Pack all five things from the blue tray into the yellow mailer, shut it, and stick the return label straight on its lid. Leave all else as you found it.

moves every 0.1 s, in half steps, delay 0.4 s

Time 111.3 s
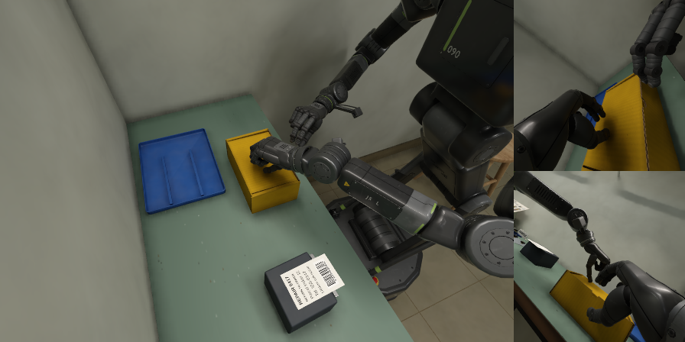C551 R531646398451561438461421452051t515514624i524579625m506580625r490540566l478540559e607625502 L503643374457589516564542435020t516472625i524436625m506436625r490460566l479461559e599611301

Rt500509500i500492500m500492500 L500494496
Rt500512500i500488500m500488500 L503482495498498499500t498505500m500498500
Rt500511500i500488500m500488500 L512462488497490496500
Rt501501500i500499500m500499500 L529446481495480496500t500499500
Rt501506499i500497499m500497499r500500499l501500499 L553442472494466495500t501497500
R501496498t500502500i500498500m500497500r499500500l501499500 L572448470493454497500
R492490498503498499500t500503500r499500500 L586464468496444503500
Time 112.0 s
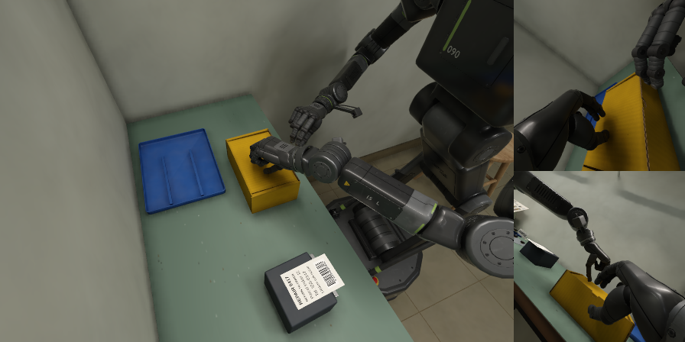C551 R531646398451561438461421452032t515523624i524570625m506571625r490540566l478540559e607625502 L504642373458590515565541436026t514475625i524434625m506434625r490460566l479461559e600611301

R477480498506494501500i499500500m500499500r500500501 L589480467500442509500
R451464496512486499500t500508498i499496499m500497499r500500498l500500499 L586500459505444518500e594562521
R425452495516478494500t500501500i500499500m500499500r501500500l500501500e439510469 L579514451509448527500e613558518
R401452493520472485500t500506499i500496500m500496499r500500499l500501499e395492470 L569530433512454535500e636548507
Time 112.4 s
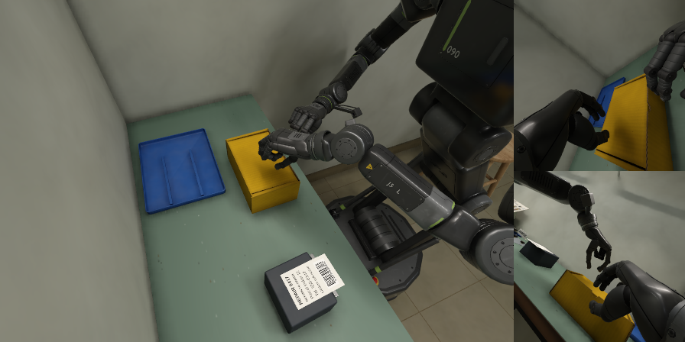C551 R531646397451561438461421452024t515528624i524566625m506567625r490540566l479539559e607625502 L512633369459591504577537448024t515473625i524434625m506434625r490460566l479461559e605615300

R387462491523468480500t501509498i500495499m500495498r500500497l500500498e359472470 L561538418513458537500
R377476488525466481500t500498500i500501500m500501500r500500501l500500501 L551542402514466540500
R376488490524466483500t500495501m500503501 L544544393514472540500
R385496494521466488500r500500502 L541546391511478536500e625490498
